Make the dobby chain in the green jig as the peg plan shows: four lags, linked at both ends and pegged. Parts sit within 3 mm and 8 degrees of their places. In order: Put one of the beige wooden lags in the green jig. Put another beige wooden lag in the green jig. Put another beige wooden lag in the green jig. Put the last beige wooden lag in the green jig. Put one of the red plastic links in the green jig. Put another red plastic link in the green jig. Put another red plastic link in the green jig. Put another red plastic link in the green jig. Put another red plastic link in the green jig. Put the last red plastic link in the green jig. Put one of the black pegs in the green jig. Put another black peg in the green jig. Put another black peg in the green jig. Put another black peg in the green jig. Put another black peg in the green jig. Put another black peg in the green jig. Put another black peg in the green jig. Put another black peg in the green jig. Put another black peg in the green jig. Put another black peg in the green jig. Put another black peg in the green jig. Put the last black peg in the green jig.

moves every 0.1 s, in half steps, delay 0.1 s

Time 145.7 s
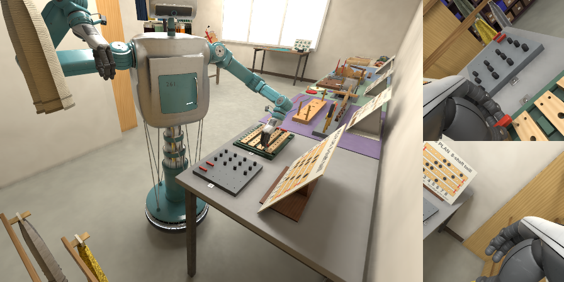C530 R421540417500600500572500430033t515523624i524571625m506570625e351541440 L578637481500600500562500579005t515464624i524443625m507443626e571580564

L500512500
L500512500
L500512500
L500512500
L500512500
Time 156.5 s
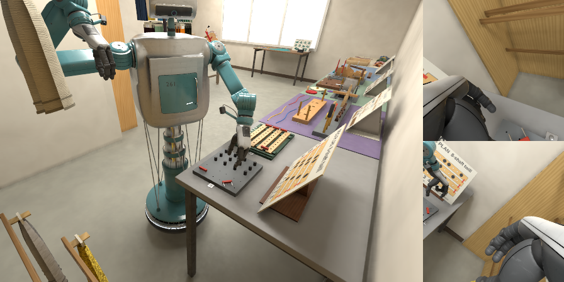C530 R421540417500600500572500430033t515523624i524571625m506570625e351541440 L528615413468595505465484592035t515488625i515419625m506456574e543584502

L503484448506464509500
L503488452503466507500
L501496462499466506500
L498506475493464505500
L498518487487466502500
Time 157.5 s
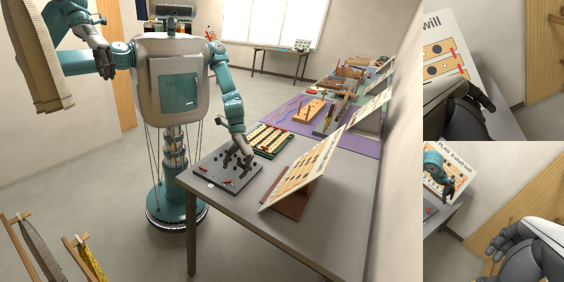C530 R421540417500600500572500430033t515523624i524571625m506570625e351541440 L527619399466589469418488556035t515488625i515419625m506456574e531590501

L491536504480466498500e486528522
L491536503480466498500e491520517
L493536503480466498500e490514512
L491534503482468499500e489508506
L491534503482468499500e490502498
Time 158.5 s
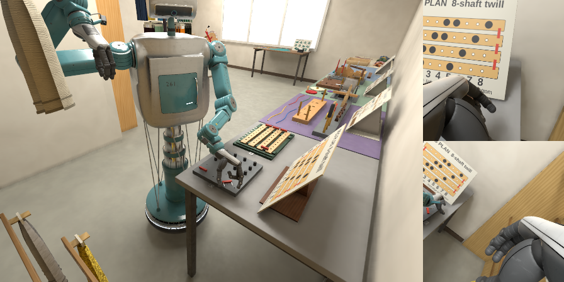C530 R421540417500600500572500430033t515523624i524571625m506570625e351541440 L525634399494573432400500510035t515488625i515419625m506456574e525594503

L498502500
hold
hold
B499498502
B495490513
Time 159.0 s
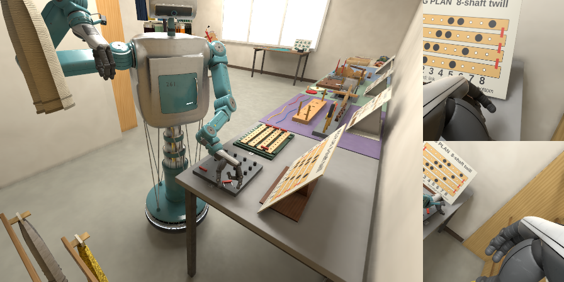C530 R421540417500600500572500430033t515523624i524571625m506570625e351541440 L524635399495572431400500507035t515488625i515419625m506456574e524594503

B489477530
B483463547
B480454557
B479452560
B480456556
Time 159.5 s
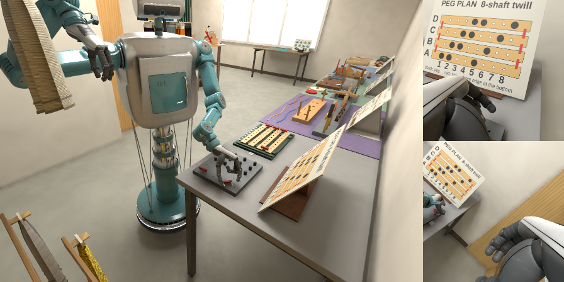C530 R420540412500600500582500442033t515523624i524571625m506570625e349541426 L525635410505572431400500492035t515488625i515419625m506456574e512594511

B484464546
B490477530
B496492511
hold
hold
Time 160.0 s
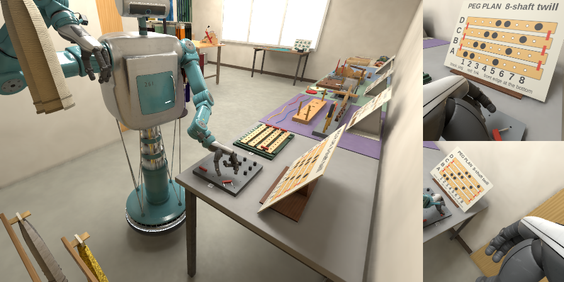C530 R420540407500600500588500452033t515523624i524571625m506570625e347541411 L524635419514572432402500480035t515488625i515419625m506456574e496594518

hold
hold
hold
hold
L498500500
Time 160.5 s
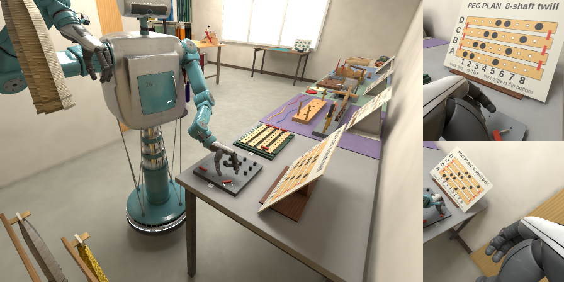C530 R420540408500600500588500452033t515523624i524571625m506570625e347541411 L525635419513572432402500480035t515488625i515419625m506456574e497594518

L496502499500502500500e508496499
L496514501e513492498
L500524502e509492496
L500528502e505494495
L500522500e503494494
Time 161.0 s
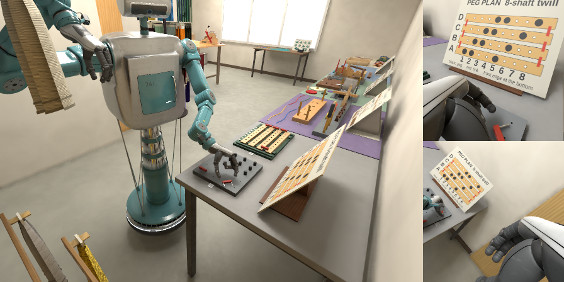C530 R420540408500600500588500452033t515523624i524571625m506570625e347541411 L524639419513572432402500481035t515488625i515419625m506456574e499593518

Le501496496
L500504500
hold
L500500500
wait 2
L500504498
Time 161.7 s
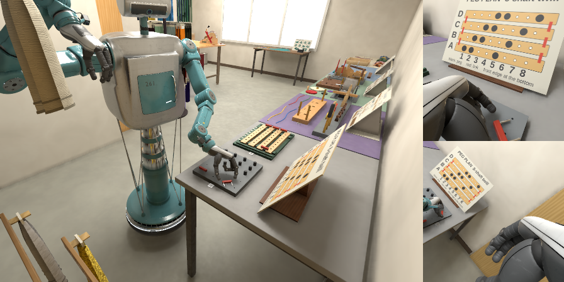C530 R420540408500600500588500452033t515523624i524571625m506570625e347541411 L524641419513572432402500481035t515488625i515419625m506456574e499592517

L501508496500498498500e502492490
L499512496e502490488
L498516498e499494492
L500514500e499494494
L500512500e501494496
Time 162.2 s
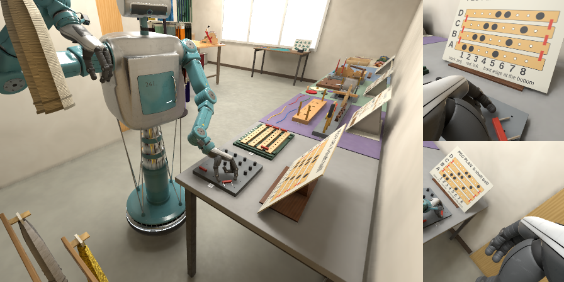C530 R420540408500600500588500452033t515523624i524571625m506570625e347542411 L524644418514572432402501480035t515488625i515419625m506456574e499591515

hold
hold
hold
Lt499498500i500503500
Lt499495500i500505500
Li500505500
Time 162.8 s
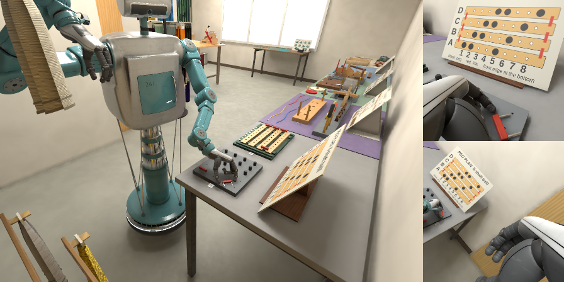C530 R420540408500600500588500452033t515523624i524571625m506570625e347542411 L524644418514572432402500480034t516487625i515420625m506456574e499590515

Li500505500
L500502500t499496500i500504500
Lt499496500i500504500
Lt499495500i500504500
Lt499495500i500504500
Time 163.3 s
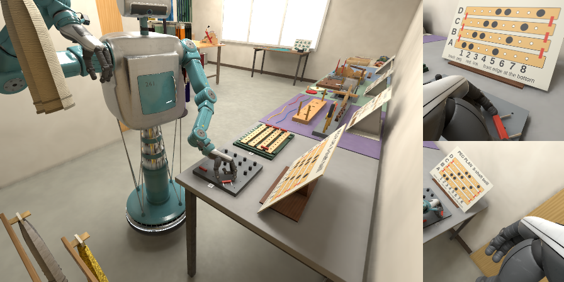C530 R420540408500600500588500452033t515523624i524571625m506570625e347542411 L524644418514572432402500480025t517482625i516427625m506456574e499590515

Lt499499499i499500500
Lt499496499i500504499
Lt499492499i500508499m500500497
Lt500491499i501509499
L500500500t500490499m500500497
L500496500t500490498i501510498m500500497
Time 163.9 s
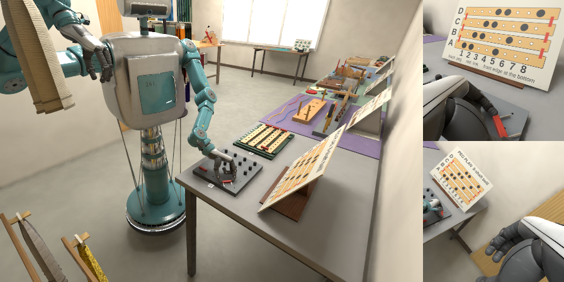C530 R420540408500600500588500452033t515523624i524571625m506570625e347542411 L524644418514572432402501480023t516480625i516428626m506456571e499590515

L500486500t499491498i500509498m500500497
L500470500t499495499i500506499m500500497e520490504
L500458498i501504499m500500497
L500452498t501495500
L500454500
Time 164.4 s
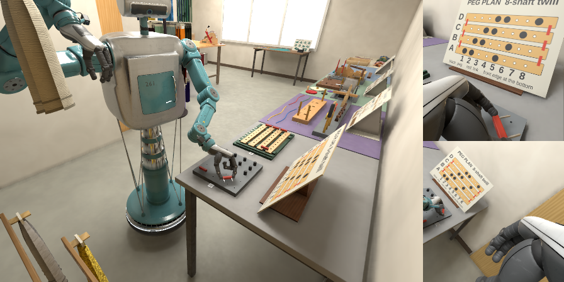C530 R420540408500600500588500452033t515523624i524571625m506570625e347541411 L524638418514572432402500480024t515481624i515427625m507456567e502589515

L502464500m500500501
L500478500
hold
L500498500
hold
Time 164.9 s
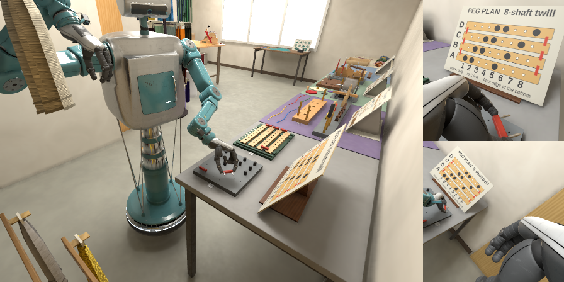C530 R420540408500600500588500452033t515523624i524571625m506570625e347541411 L524631418514572432402501480024t516481625i516427625m507456567e505588516

hold
L503500507504502499500
L507500516511504498500
L513498529519508497500
L519498542525512494500
L525496551532514493500e545488530
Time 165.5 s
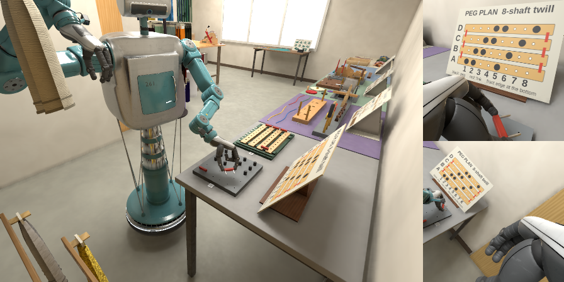C530 R420540408500600500588500452033t515523624i524571625m506570625e347541411 L526631423513579439401504485024t516481625i516427625m507456567e507588518

L527496556536516492500e546484528
L526496558536516492500t501494499i500506499e541484530
L524498557536514492500t501495499i500505500e537484529
L526498558536514492500e534482524
L526498558536516492500
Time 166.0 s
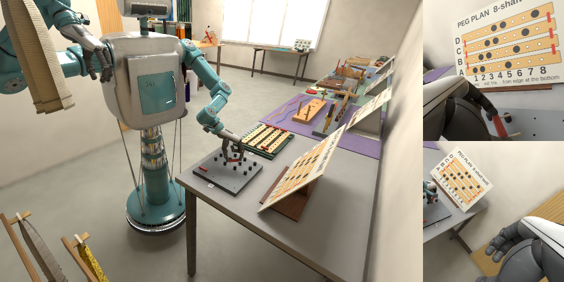C530 R420540408500600500588500452033t515523624i524571625m506570625e347542411 L533631439513593465401514501024t517480625i515427625m507456567e519584526

L526498558536516492500
L524498557538514493500i500505499
L525500555538514493500
L525500555536514492500
L524500557536516494500e525478521
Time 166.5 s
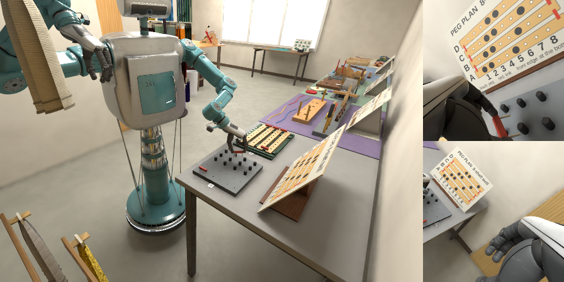C530 R420540408500600500588500452033t515523624i524571625m506570625e347542411 L541631457518598498404518523024t517481625i515427625m507456567e527579534

L524500557536516494500t500495499e525476521
L527500556536514492500
L524500557536514492500
L524500557536514492500
L524502557536514492500
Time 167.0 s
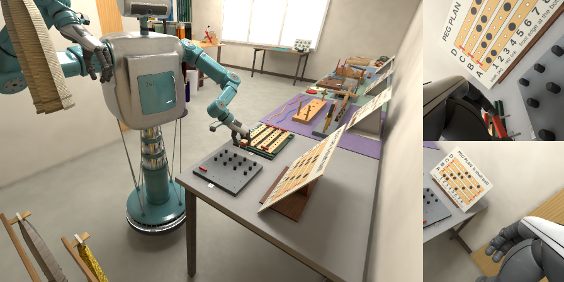C530 R420540408500600500588500452033t515523624i524571625m506570625e347541411 L547630472526593524409515540024t517481624i515427625m507456567e532575539

L524502557536516492500
L524502557536516492500
L522502557536514492500e515482519
L523502555534514492500e513482517
L518502546527510495500
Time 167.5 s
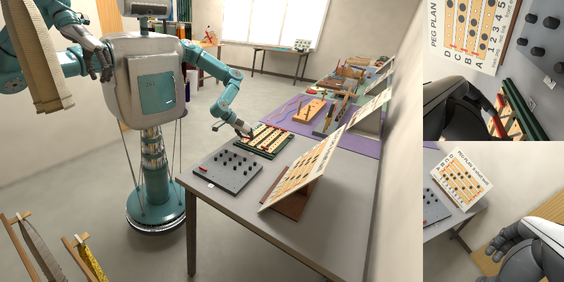C530 R420540408500600500588500452033t515523624i524571625m506570625e347542411 L555630490539577550418505557024t517481624i515427625m507456567e537570546

L512506533521508496500
L507518519513504498500
L503526509506502499500t499495500
L500520502
L500508500
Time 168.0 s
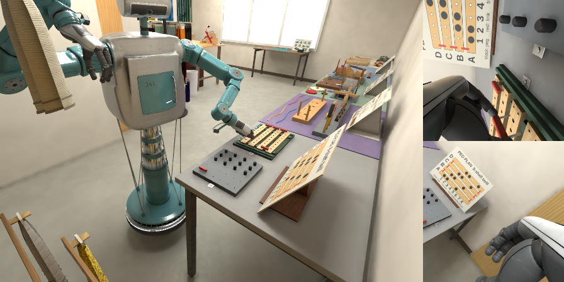C530 R420540408500600500588500452033t515523624i524571625m506570625e347542411 L557634495543570557420500560024t516481625i515428625m507456567e536571547

hold
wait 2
L502502500
L504506501
L502508500
L500510500
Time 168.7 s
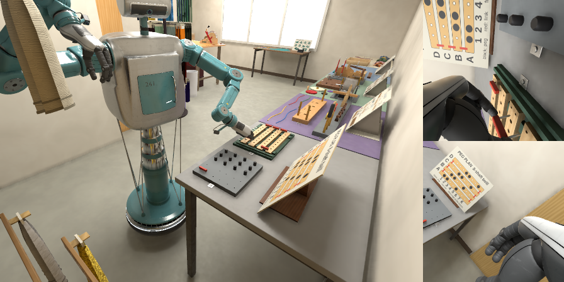C530 R420540408500600500588500452033t515523624i524571625m506570625e347542411 L557635495543570557420500560024t516481625i515428625m507456567e536572547

L500512500
L500512500
L500512500
L500512500
L500512500
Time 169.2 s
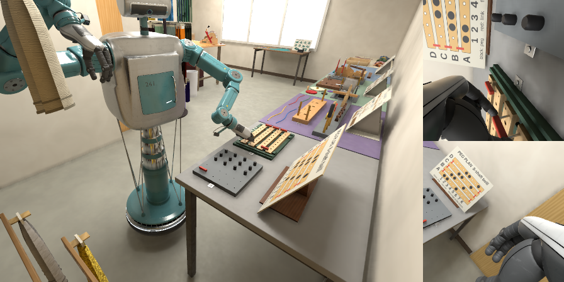C530 R420540408500600500588500452033t515523624i524571625m506570625e347542411 L557639495543570557420500560024t516481625i515428625m507456567e535573547

L500512500
L500512500
L500512500
L500510500
L500506500
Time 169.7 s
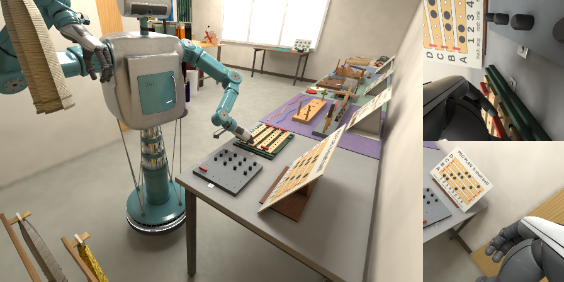C530 R420540408500600500588500452033t515523624i524571625m506570625e347542411 L557641495543570557420500560024t516481625i515428625m507456567e534575546

hold
Li501505499
Lt501493499i501506499
Lt501495499i501505499m500500499
Lt500499500i500501500m500500499
Lt500501500i500499500m500500501
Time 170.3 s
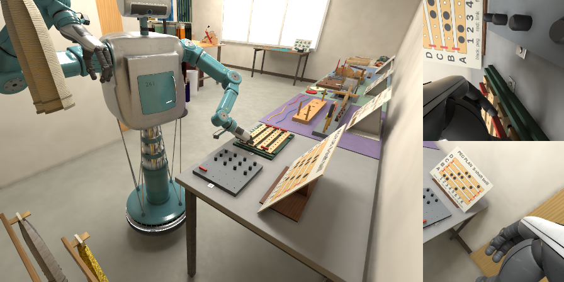C530 R420540408500600500588500452033t515523624i524571625m506570625e347542411 L557642495543570557420500560024t515481625i515428625m507456567e534575546

Lt500502500i500498500m500500501
Lt500502500i500498500
Lt500503500i500497500
Lt500506500i500494500m500500501
Lt500504500m500500504
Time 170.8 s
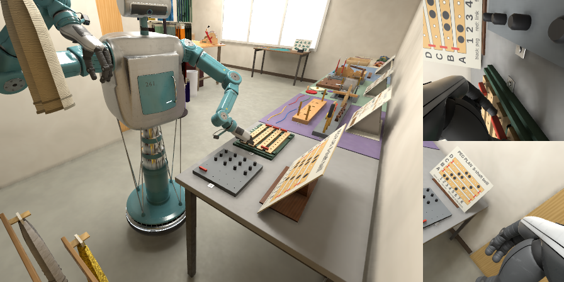C530 R420540408500600500588500452033t515523624i524571625m506570625e347542411 L557642495543570557420500560028t515483625i515425625m507456568e534575546

Lm500500505
Lm500500504
L500496500m500500503
L500478500
L500462500
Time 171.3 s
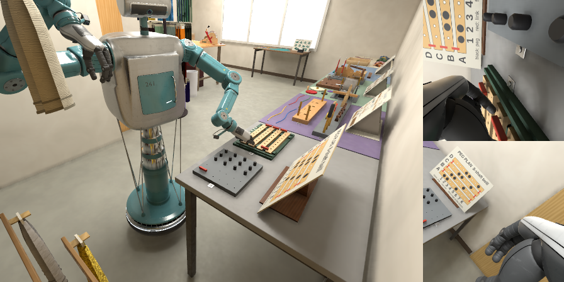C530 R420540408500600500588500452033t515523624i524571625m506570625e347542411 L557641495543570557420500560034t515487625i515420625m507456574e535574547

L500456500t500499500e513474506
L500458498
L500474500500500500500
hold
hold
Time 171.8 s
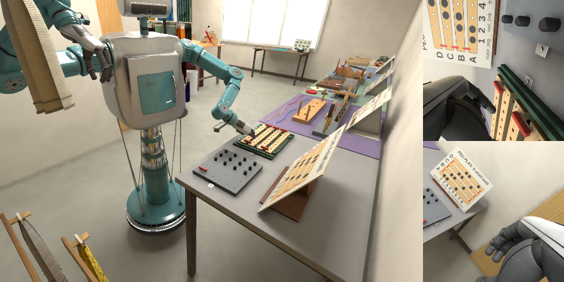C530 R420540408500600500588500452033t515523624i524571625m506570625e347541411 L557632495543571556420500561034t515487625i515420625m506456574e537570548

hold
Lt500501500i501498501m500500502
Lt500507501i502491502m499499514
Lt500516500i505486501m498488534
Lt500521499i506480499m499458546
Lt500518498i506485498m501445535
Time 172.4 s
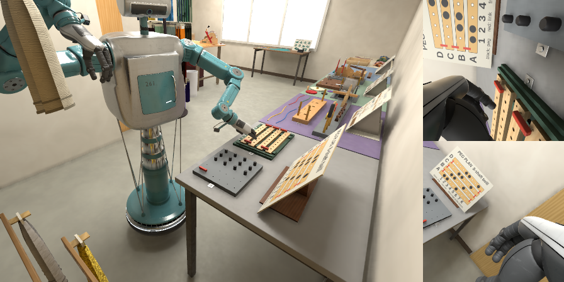C530 R420540408500600500588500452033t515523624i524571625m506570625e347541411 L557632495543570556420500561052t515497625i518408627m505452600e537570548

Lt500511498i505489498m502451516
Lm502473502
hold
Li500501500m500499499
L497500495500502502500t500495502i500506501m500506500
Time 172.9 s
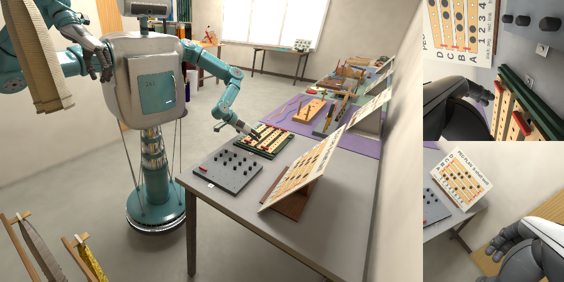C530 R420540408500600500588500452033t515523624i524571625m506570625e347541411 L557632495543570556420500561096t515512623i524396625m507395625e537570548

L492500490499506504500t500489501i500511500m500512500
L483500483499514508500t500488501m500512500
L472502473498522512500t500488500i500505498m500512500
L464502465497526516500t500493499i500506499m500512500
L456502460497530518500t500495499i500511500m500512500
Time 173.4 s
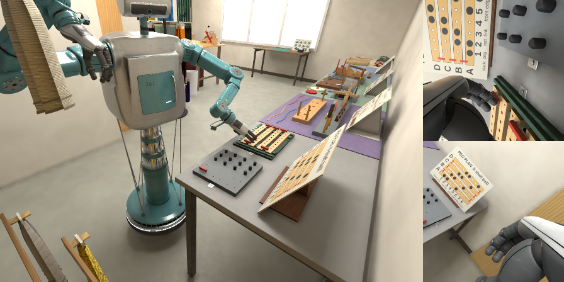C530 R420540408500600500588500452033t515523624i524571625m506570625e347541411 L553633490545574550429496570072t515497625i524409625m507411625e537570548

L455502457498532520500t500492500i500513500m500512500
L455502455498534520500t500489500i500512500m500512500e505488493
L455500455496534520500t500490500i500512500m500512500
L457500456496532520500t500491500i500512500m500511500
L457502456496532520500t500490500i500505500m500505500
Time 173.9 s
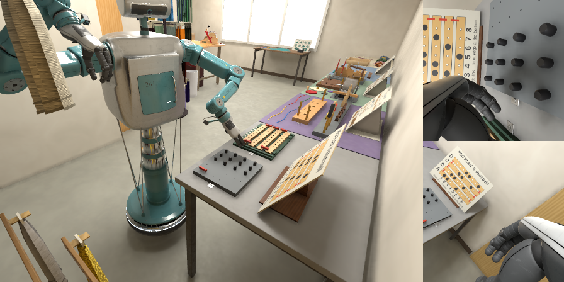C530 R420540408500600500588500452033t515523624i524571625m506570625e347542411 L541633478544583535454487588042t515485625i524427625m507430626e538568546

L457502456496532520500t500489500i500505500m500503500
L457502458496532520500t500499500i500502500m500502500
L457500456496534520500t500497499i500505499m500504499e500490488
L457502456496534520500t500497500i500501500m500501500e500490486
L457502456496532520500t500495500i500501500m500501500e499494484
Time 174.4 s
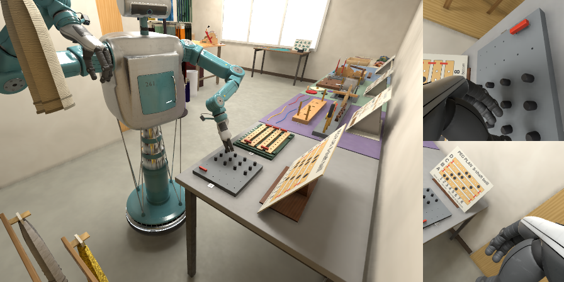C530 R420540408500600500588500452033t515523624i524571625m506570625e347541411 L529634466537591521486484598026t515477624i524435625m507436625e538567544

L457502456496532520500t501493499i500502500m500502499e495496481
L459500456496534520500t500499500i501500500m500499500
L457502456498534520500t500499500i500499500
L457502456498532520500
L457502454496532520500
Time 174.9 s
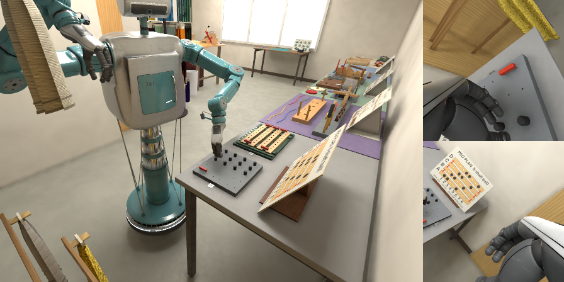C530 R420540408500600500588500452033t515523624i524571625m506570625e347541411 L515635452523597509522486597022t515472624i524435625m507435625e536565536

L457504456496534520500
L459502456496534520500
L459502454496532520500
L461502456496530520500
L462504461499530518500
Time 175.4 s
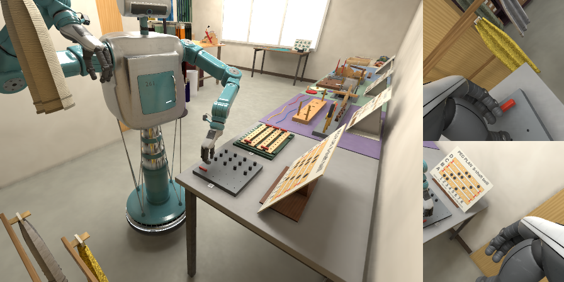C530 R420540408500600500588500452033t515523624i524571625m506570625e347541411 L504636440507600502551495586022t515472624i524435625m507435625e530567526

L471502470498524514500
L479500480496516509500
L490500490
L494502497500502502500
hold
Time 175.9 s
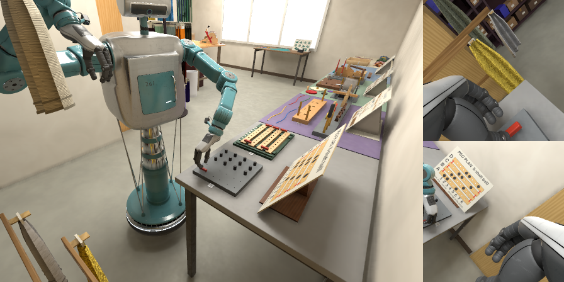C530 R420540408500600500588500452033t515523624i524571625m506570625e347541411 L498636435499600500561501579022t515472624i524435625m507435625e525570521

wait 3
L502500500
L504500499
hold
hold
L498502502
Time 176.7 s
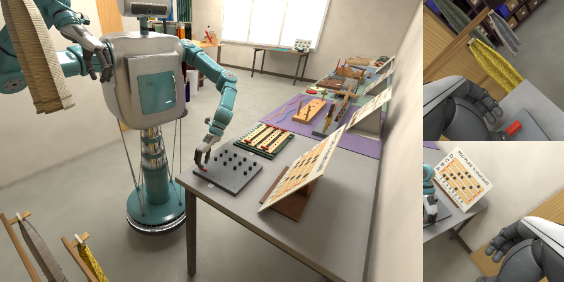C530 R420540408500600500588500452033t515523624i524571625m506570625e347541411 L499636435499600500561500579022t515472624i524435625m507435625e525570521

L500512502500500498500
L502526502
L500532500
L500532500500502500500e491510494
L500520500
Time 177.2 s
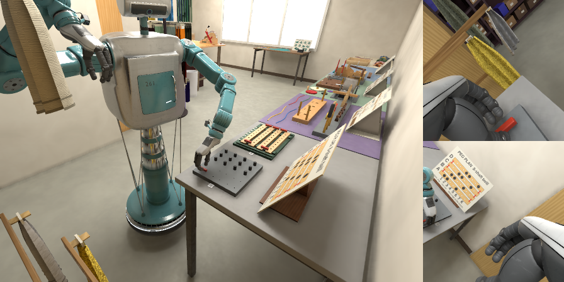C530 R420540408500600500588500452033t515523624i524571625m506570625e347541411 L499641435500600500561500579022t515472624i524435625m507435625e523572520

hold
hold
Lt500497500i500502500m500503500
Lt500495500i500504500m500505500
Li500504500m500505500
Lt500495500i500504500m500505500
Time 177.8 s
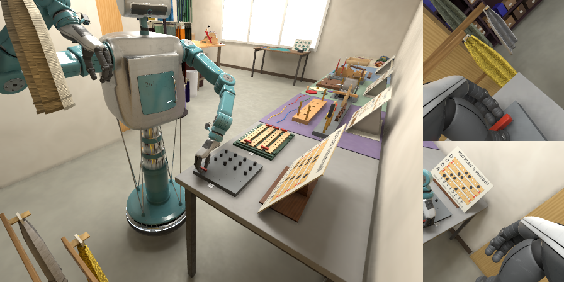C530 R420540408500600500588500452033t515523624i524571625m506570625e347542411 L499643435500600500562500578015t516468624i524437625m507438625e523572520

Lt500496500i500504500m500505500
Lt500496500i500505500m500505500
Li500505500m500501500
Lt499500500i500505500
Lt500496499i500501500m500503499
